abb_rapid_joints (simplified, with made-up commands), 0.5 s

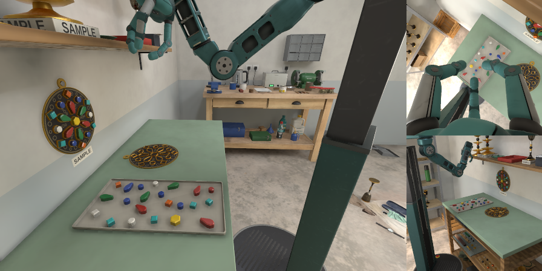R joints -48 44 111 65 -106 132, 298 459 493, -3 50 -87, 71 -60 -37, 36, tips 0 -27 153, 23 13 152, -23 13 152. Torso joints 835. Base. Camera -153 714 478, 63 -66 -40, -72 -69 0
MoveAbsJ [-47.7,43.7,110.5,65.2,-106.1,132.4], v10, fine, tool0;
g_MoveTo 36.1;
Set_thumb [0.0,-26.6,152.7];
Set_index [22.7,13.1,152.5];
Set_middle [-22.7,13.1,152.4];
Set_torso [835.1];
Set_base [0.0,0.0,0.0];

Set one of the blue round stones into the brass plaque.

MoveAbsJ [-47.8,44.1,110.5,65.2,-106.3,132.8], v30, fine, tool0;
g_MoveTo 36.2;
Set_thumb [0.0,-26.8,152.8];
Set_index [23.4,13.3,152.8];
Set_middle [-22.5,13.3,152.8];
Set_torso [823.4];
Set_base [-0.1,0.0,0.0];
